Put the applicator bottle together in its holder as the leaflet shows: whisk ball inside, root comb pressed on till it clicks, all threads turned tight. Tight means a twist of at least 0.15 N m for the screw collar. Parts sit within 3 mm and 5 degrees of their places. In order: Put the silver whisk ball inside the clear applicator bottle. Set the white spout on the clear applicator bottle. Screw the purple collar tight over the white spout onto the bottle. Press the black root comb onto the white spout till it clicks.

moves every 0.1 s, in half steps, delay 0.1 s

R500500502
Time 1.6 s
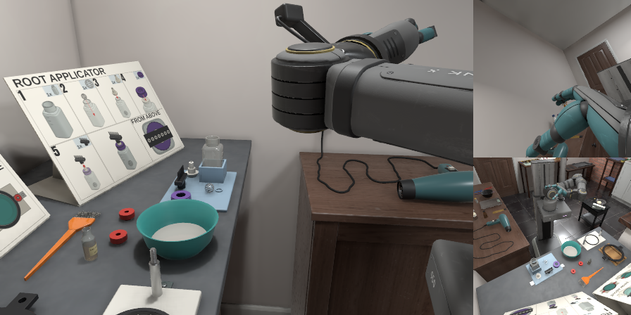C521 R547509372517517597591458491080t513490603i518589604m503590605e574519276

R500500504
R495500506496496500500
R489498509492490499500
R481496510486484499500e522466504
R474496513480476496500e531450509
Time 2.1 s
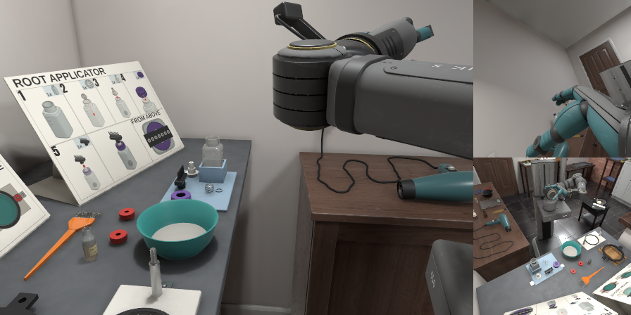C521 R545509373512521597591458497080t513490603i518589604m503590605e576517276

R464498516474468495500e541436516
R454500519470462495500e548428523
R444506518465454492500e553420534
R434512517461448490500e555414546
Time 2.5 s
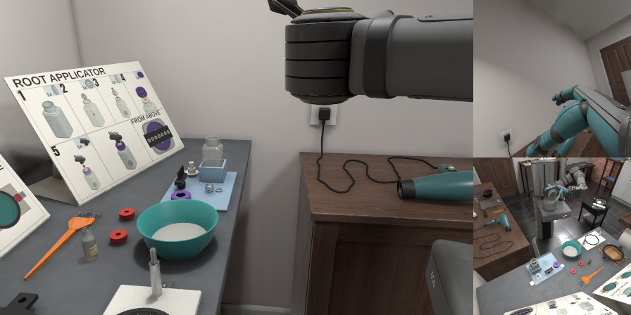C521 R537509375493537593587457524080t513490603i518589604m503590605e583505280

R422520514459442490500e558410560
R413530509457436487500e554408576
R403540500455432487500e549410592
R399548487456426479500e543416605
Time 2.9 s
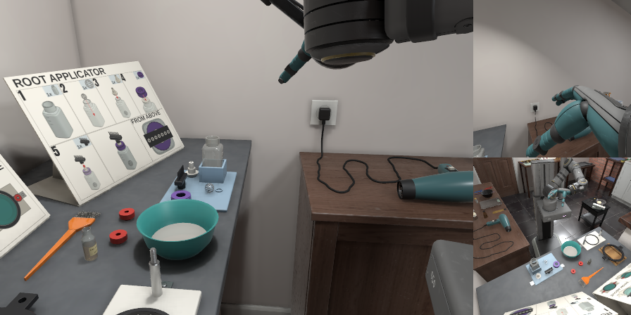C521 R521515376465561571566462565080t513490603i518589604m503590605e593488293

R408540480466420462500e540428613
R428528480484414438500e539444609
R446524482504412422500e532458600
R454534483519412414500e516470592
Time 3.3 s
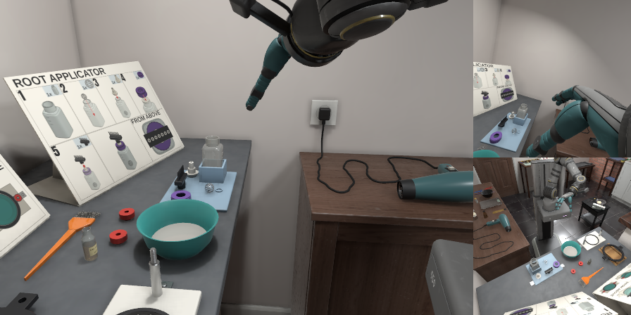C521 R507521371461582542513460591080t513490603i518589604m503590605e599477312

R456550481527412412500e499476586
R456566479531412413500e486484579
R459576474535414415500e473488568
R461582470539418420500e462494556
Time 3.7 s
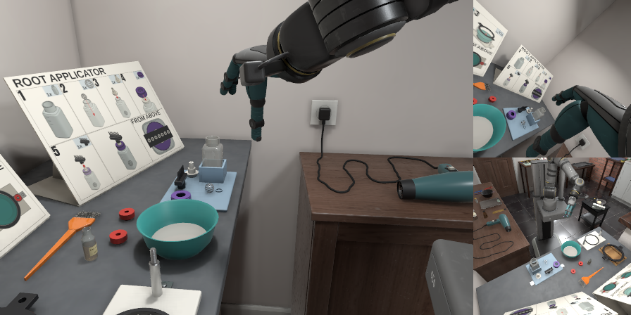C521 R500532367486589543444457571080t513490603i518589604m503590605e597474327

R467582466540422426500e457498544
R472580465539428434500e454500533
R478574465538434442500
R483564470536442449500
